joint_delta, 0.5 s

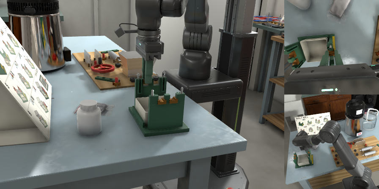R joints -50 38 75 0 67 56, 455 371 942, 0 0 -100, -10 -100 0, 19. Torso joints 398. Base. Camera 823 1241 1256, -35 -86 -36, -93 37 3

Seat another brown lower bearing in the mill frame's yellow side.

R501506506500487499481 B500500500
